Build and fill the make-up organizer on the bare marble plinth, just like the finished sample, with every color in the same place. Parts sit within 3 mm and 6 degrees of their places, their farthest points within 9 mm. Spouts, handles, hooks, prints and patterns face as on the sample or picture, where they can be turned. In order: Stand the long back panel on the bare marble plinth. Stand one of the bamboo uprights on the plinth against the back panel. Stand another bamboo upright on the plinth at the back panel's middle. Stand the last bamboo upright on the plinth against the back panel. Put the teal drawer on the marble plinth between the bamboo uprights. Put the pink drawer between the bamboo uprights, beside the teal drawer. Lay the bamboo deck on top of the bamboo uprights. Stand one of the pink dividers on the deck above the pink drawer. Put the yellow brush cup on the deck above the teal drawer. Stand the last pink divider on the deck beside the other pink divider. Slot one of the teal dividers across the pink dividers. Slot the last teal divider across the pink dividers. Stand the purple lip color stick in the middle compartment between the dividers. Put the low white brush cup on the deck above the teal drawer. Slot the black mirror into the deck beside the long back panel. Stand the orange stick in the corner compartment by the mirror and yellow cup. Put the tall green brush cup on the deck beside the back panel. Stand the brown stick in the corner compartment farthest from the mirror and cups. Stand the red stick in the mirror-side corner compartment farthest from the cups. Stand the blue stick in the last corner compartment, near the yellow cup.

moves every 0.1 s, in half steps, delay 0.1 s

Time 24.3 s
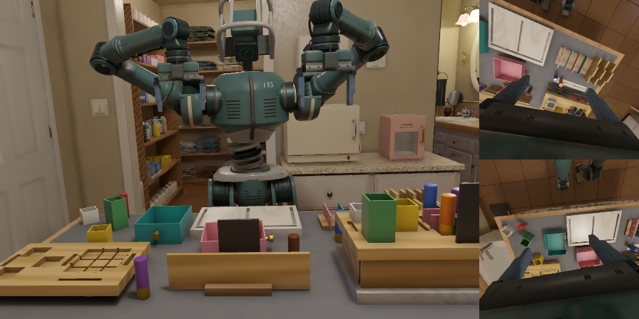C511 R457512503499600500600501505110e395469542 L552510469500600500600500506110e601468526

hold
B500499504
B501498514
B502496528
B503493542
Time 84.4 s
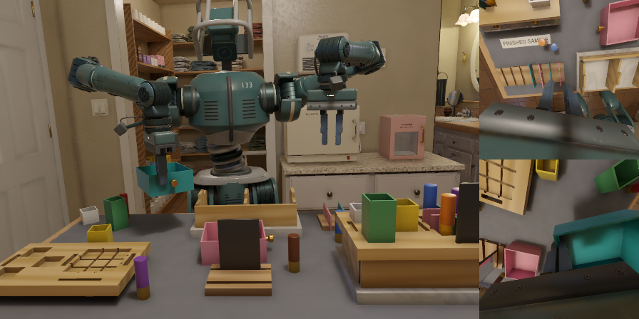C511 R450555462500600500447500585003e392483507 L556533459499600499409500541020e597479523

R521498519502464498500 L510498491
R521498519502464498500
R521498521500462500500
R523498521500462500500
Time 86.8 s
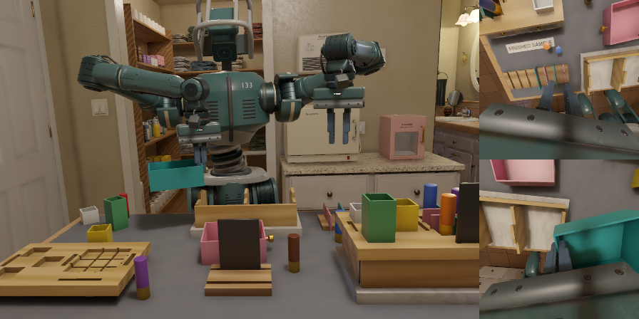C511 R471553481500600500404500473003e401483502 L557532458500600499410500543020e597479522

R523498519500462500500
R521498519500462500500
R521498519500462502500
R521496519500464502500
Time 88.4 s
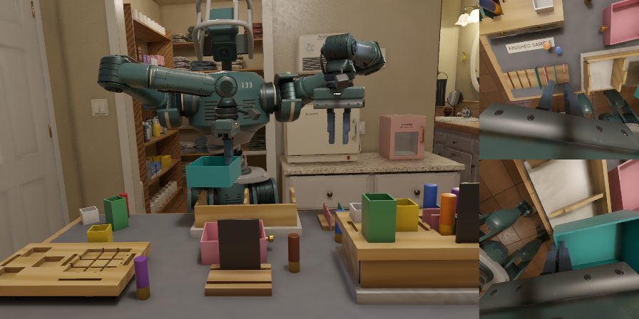C511 R491552497499600501484500401003e417485495 L557532458500600499410500543020e597479522

R511530509498482500500
R504524504
R500512500
R500504500500500500500
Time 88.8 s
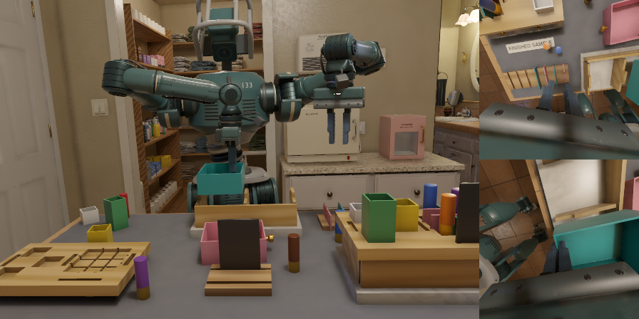C511 R492557498499600500492500400003e419487494 L557532458500600499410500543020e597479522

hold
R500498500
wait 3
R500502498
R500506498
R500512498
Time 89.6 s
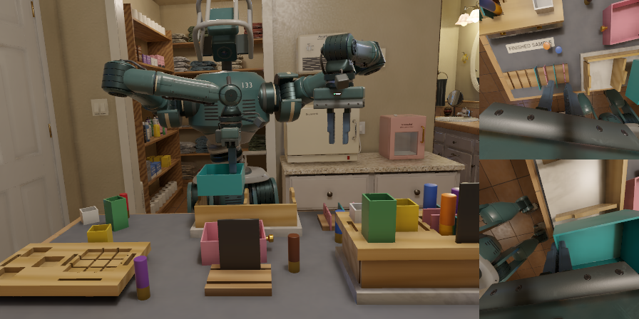C511 R492558498499600500492500400003e419488494 L557532458500600499410500543020e597479522

R500518500e504500500
R500526500
R500532500
R500540500
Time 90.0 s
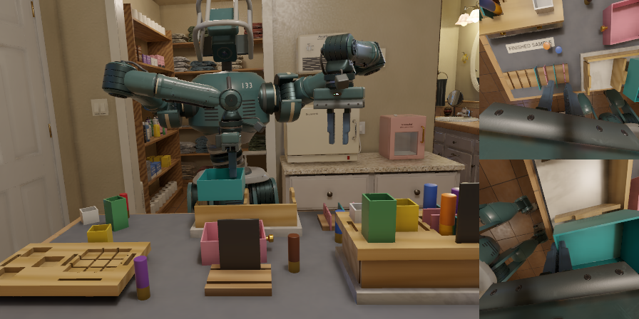C511 R492562498499600500492500400003e420489493 L557532458500600499410500543020e597479522

R500546498
R500548496
R502544496
R500536498
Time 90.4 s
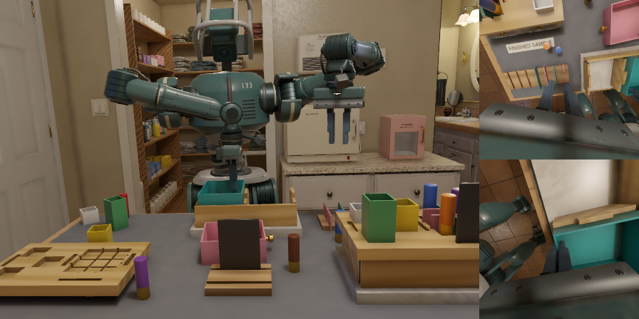C511 R492572498499600500492500400003e421495492 L557532458500600499410500543020e597479522

R500526498
R500516498
R500510500
hold
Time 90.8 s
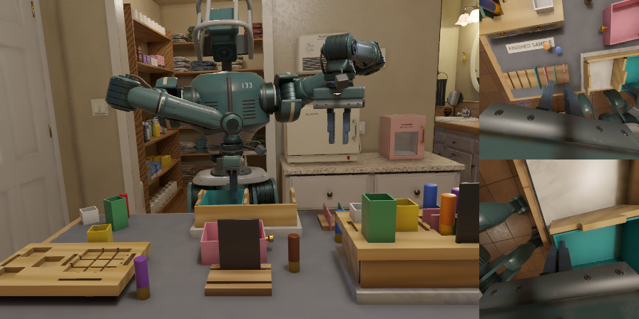C511 R492577497499600500492500400003e422497492 L557532458500600499410500543020e597479522

R500502500
hold
hold
R500500500500500500512
hold
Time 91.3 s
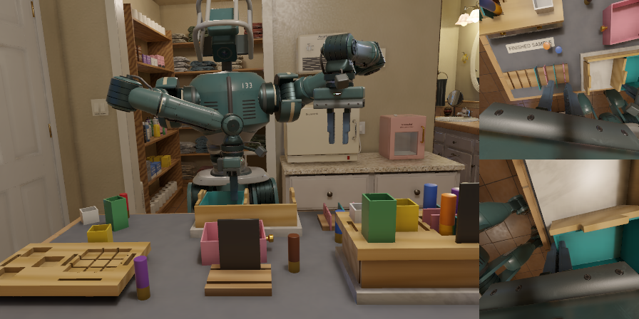C511 R492578498499600500492500400003e422497492 L557532458500600499410500543020e597479522

hold
hold
hold
hold
R500472500 L494504498500510500504
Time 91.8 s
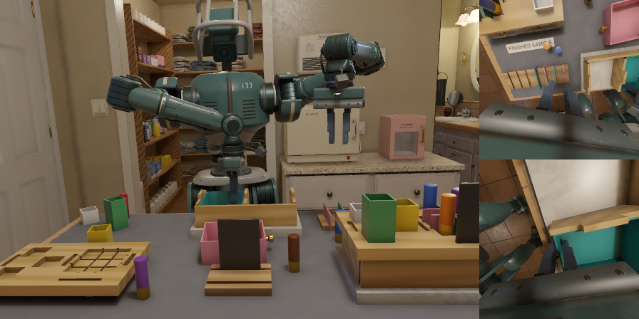C511 R492577498499600500492500400015e422497492 L557532458500600499410500543020e597479522

R498440500 L486510495500522500500
R488414499500504498500 L480514493500532500500
R472408498502508500500 L478514493500536500500
R448418495502518500500e437452525 L476514493500538500500e485502487
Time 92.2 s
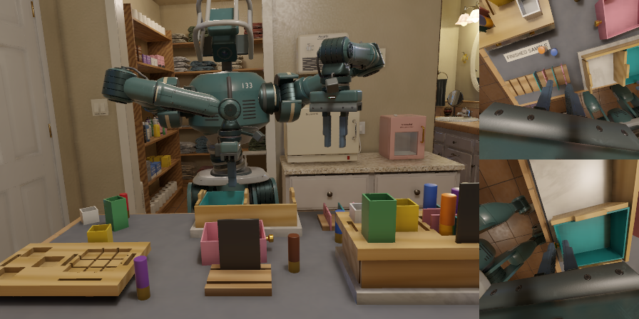C511 R489562497499600500489500401015e417489494 L553535457500600499421500561024e595480520

R425434492500526500500 L475514491500538500500e485500487
R411446491500530500500 L475514491500536500500
R407450489500530500500 L476514493500536500500
R405452489500530500500 L478516493500538500500
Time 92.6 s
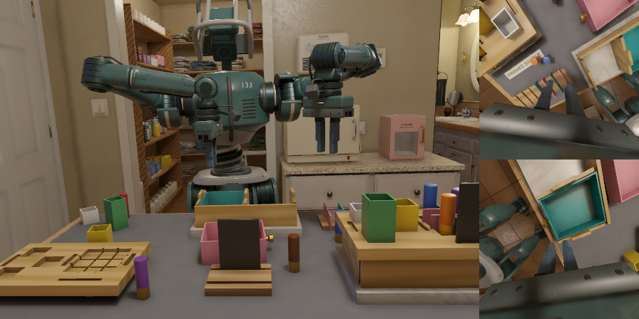C511 R472549495500600500469500405015e398483503 L548538455500600500440500580024e592481517

R405452489500532500500 L477514491500538500500
R407452489500532502500 L477514491500538500500
R407452489500532502500 L477516491500538500500
R407452489500530500500 L478516493500538500500
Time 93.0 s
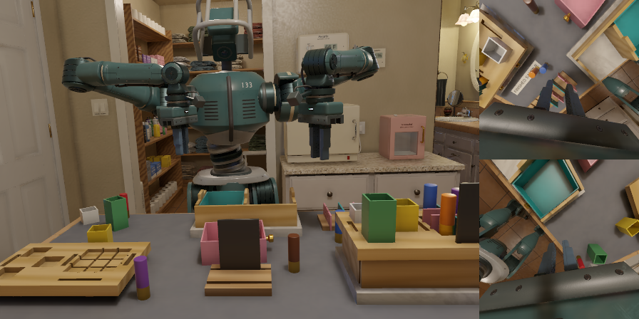C511 R452539493500600500448500415015e381483516 L543541453500600500465500594024e589484514

R409456489500530500500e442504567 L476516493500536500500
R421476490500526500500 L475514491500536500500
R439498491500520502500 L477514491500538502500
R466506496500512502500 L479514491500538502500
